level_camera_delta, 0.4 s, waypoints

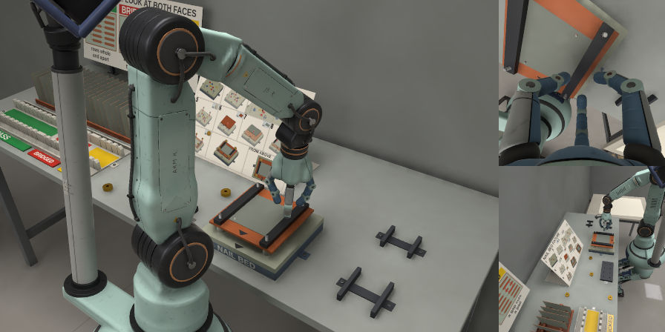R 65 714 887, -7 100 5, 79 9 -60, 42, tips 0 -29 146, 25 15 146, -25 14 146. Base. Camera 853, -2 56 83, 100 4 0

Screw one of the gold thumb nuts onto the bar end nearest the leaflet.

R500501500501500500499i500500501m501500499 B496510500
